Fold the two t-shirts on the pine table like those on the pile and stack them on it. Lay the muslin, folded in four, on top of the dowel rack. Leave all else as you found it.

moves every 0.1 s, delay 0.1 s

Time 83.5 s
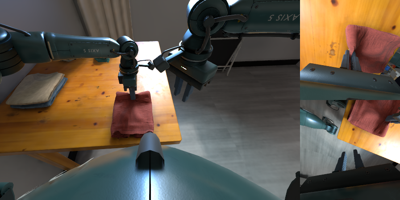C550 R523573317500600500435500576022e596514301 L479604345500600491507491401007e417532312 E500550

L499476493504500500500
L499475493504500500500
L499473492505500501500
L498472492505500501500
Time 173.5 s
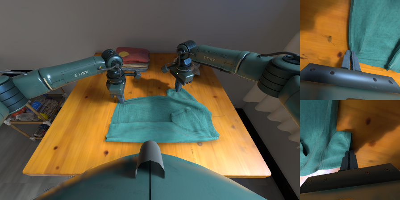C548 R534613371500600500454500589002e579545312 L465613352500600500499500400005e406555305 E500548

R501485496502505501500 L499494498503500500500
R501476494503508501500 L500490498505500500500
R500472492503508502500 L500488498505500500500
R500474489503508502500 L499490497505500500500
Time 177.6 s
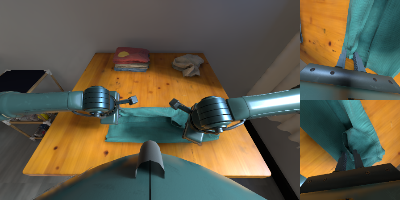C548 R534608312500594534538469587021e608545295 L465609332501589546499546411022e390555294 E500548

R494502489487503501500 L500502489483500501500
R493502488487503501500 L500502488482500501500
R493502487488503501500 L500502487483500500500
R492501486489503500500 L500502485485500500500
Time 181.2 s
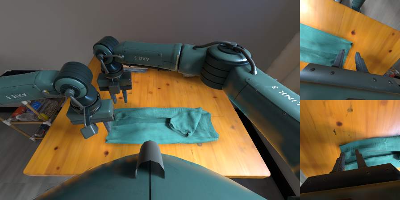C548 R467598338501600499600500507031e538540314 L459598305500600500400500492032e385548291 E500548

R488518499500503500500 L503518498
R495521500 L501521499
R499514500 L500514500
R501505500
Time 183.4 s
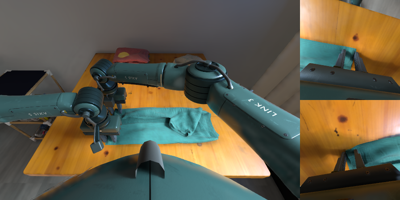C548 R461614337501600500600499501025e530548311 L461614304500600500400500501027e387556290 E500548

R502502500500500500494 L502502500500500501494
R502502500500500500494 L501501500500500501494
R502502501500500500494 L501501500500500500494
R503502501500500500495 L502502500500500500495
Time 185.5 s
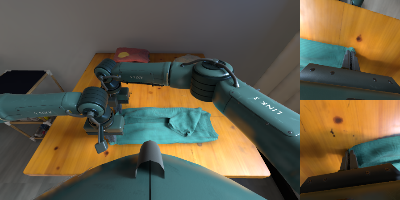C548 R465612336499600500600501501003e536547312 L464612304499600500400499501002e390556293 E500548

R509468500500500503500 L509468500500500504500
R513470500500500503500 L513470500500500503500
R518473500500500503500 L518474500499500503500e523480519
R521475500500500504500 L521476500499500504500e529472521
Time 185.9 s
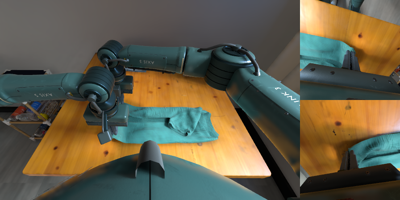C548 R469598337494600501600506501003e544540315 L469598304494600501400494501002e397549301 E500548

R522477500499499504500 L522477500500500504500e529468519
R525478500499499503500 L524479500500500503500
R527481500500500503500 L526481500500500503500e532477514
R528484500500500503500 L528484499500501503500e534470511
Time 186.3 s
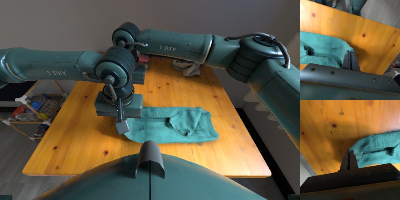C548 R479587337489599500599511501003e557536316 L478587304489599500401489500002e410537309 E500548

R528486500500500503500 L529485500500500503500e535473509
R529487500500500503500 L529487500500500503500e536483507
R530488501500500503500 L530488500500500502500e534488506
R531492500500500502500 L531492499500500503500e535483503
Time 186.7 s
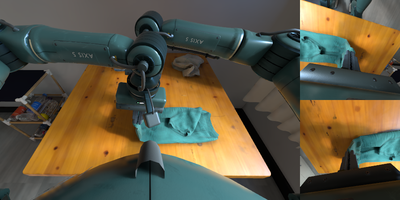C548 R491581337484599501599516501003e572534314 L491581304484599500401484501002e425526313 E500548

R531493500500500502500 L531493500500500503500e537480500
R532494500500500503500 L532494500500500503500e537487499
R530495500500500503500 L530494500500500502500
R518497500 L518497499
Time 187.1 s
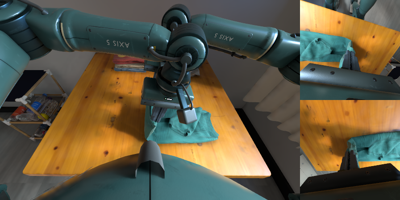C548 R505578337480598501598520501003e586534310 L504578304479598500402479500002e441520314 E500548

R506499500 L506499500
hold
hold
hold
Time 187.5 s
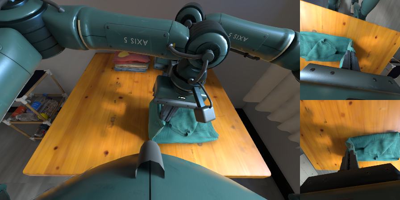C548 R510577337479598501598521501003e590535308 L509577304479598500402479500002e446519313 E500548

hold
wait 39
R499500501 L499500500 B500499500
R497500501 L497500501 B499498500
R496500501 L495500501 B498496500
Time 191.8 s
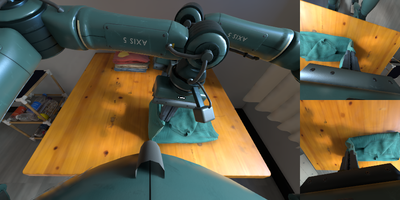C548 R509577337479598501598521501003e590535308 L509577304479598500402479500002e446520313 E500548

R494500502 L494500501 B498495500
R493500503500500501500 L493500502500500501500 B498493500
R491500503 L492500503 B498492499
R490500503 L491500503 B497490499
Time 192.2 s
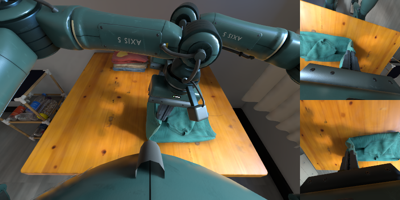C548 R507577338478598500598522501003e587535309 L506577305478598500402478500002e443520313 E500548

R489499503 L489500503 B497489500
R488500503 L488500504 B496489500
R487500504 L487500504 B496488500
R486500504 L486500504 B495487499
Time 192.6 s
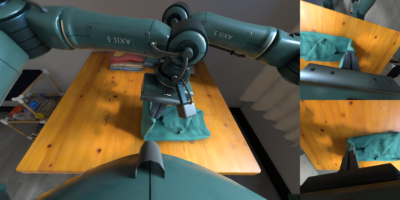C548 R502577339478598500598522501003e583535311 L501577306478598500402478500002e438520314 E500548

R486500505 L486500504 B495486499
R485500505 L485500505 B495485499
R484500505 L484500505 B496485500
R484500505 L484500505 B495484500
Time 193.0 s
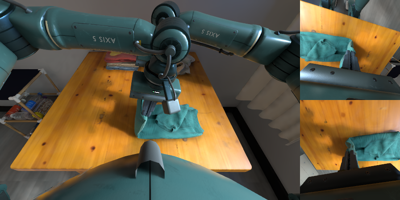C548 R495577341478598501598522501003e576534313 L495577308478598500402478500002e432520313 E500548

R483500505 L484500505 B495484500
R483499504500499500500 L484500505 B495484499
R483500505 L483500505 B495484499
R484500505 L483500505 B495485499
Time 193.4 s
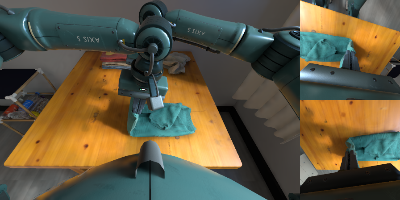C548 R488577343478598500598522502003e568534315 L488577310478598500402478501002e424521312 E500548

R484500504 L484500505 B495485500
R484500505 L485500505500499500500 B495485500
R485500505 L486500504 B495485499
R486500504 L486500504 B496486499
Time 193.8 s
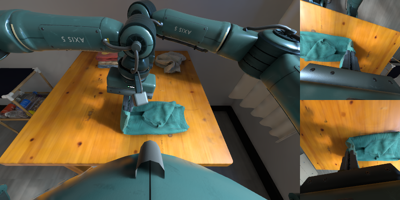C548 R481577345478598500598522502003e561533316 L481577312479598500402479500002e417521310 E500548

R487500504 L487500504 B496487500
R488500504 L488500504 B496489500
R488500503 L489500503e490496495 B496490499
R489500503 L490500503e490496495 B497490499
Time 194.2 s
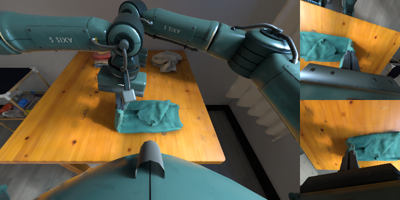C548 R475577347478598500598522502003e555533316 L475577314478598500402478500002e412522309 E500548

R492500503 L491500503e491499496 B498491500
R493500502 L492500503e493501497 B498493500
R493500502 L493500502e495501498 B498494500
R495500501 L495500501 B498495500
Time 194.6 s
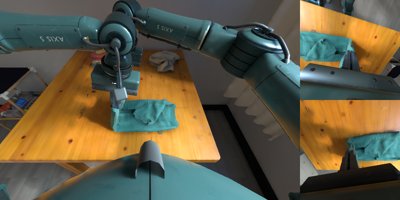C548 R472577348478598500598522502003e551533316 L472577315478598500402478500002e409521307 E500548

R497500501 L498500501 B499497500
L499500500 B499498500
hold
hold
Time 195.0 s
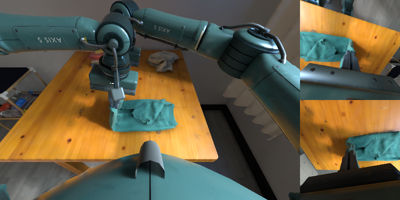C548 R471577348478598500598522502003e549533315 L471577316478598500402478500002e408522306 E500548

hold
hold
hold
R513501500500500501500 L513501500500500501500
R526502501500500502500 L526503500500500502500e529490510
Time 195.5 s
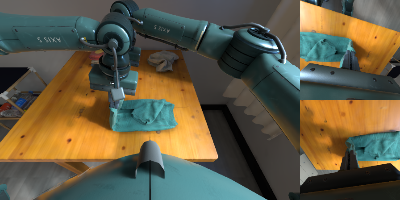C548 R471577348478598501598522502003e550533315 L471577316478598500402478500002e408522306 E500548

R532503502500500503500 L532503501500500503500e536485510
R530503501499500503500 L531503501500500503500e536490509
R529504500499500503500 L530504500500500503500
R530505501500500503500 L530505500500501502500
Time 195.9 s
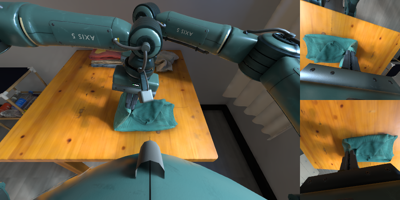C548 R484578349474597500597526502003e563535315 L484578316474597500403474500002e422518310 E500548

R530508501500500503500 L529508500500501502500
R528511500500500503500 L528511500500500503500
R528512500500500503500 L528512500500500503500
R528512500500500503500 L528513500500500503500
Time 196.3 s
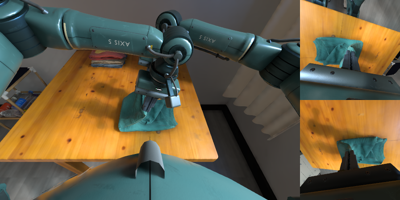C548 R498583349469595500595531502003e580540312 L498583316469595500405469500002e441520313 E500548

R526515501500500503500 L526516500500500503500
R524519501500500503500 L524519500500500503500
R522521501500500503500 L522520500500500503500
R521522500500500503500 L521521500500500503500
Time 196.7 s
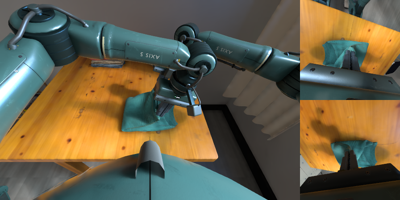C548 R508589349465594500594535502003e588544308 L508589316465594499406465500002e451524314 E500548

R517524500500500504500 L517524500501500503500
R513527501500500504500 L513527500500500503500
R510528501500500504500 L510528500500500504500
R509527501500500504500 L509527500500500504500
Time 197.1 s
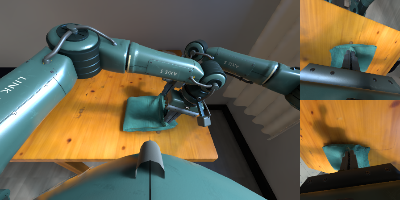C548 R515600349460592500592540502003e595550304 L515600316460592500408460500002e463530312 E500548

R506517500 L506517500
L502506500
R499500500
L499500500
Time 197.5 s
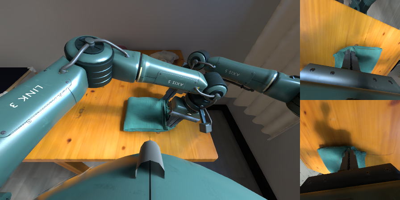C548 R517606349458591500591542502003e598554301 L517606316458591500409458500002e468535311 E500548

hold
hold
hold
R500500500500500500519 L500500500500500500516
hold
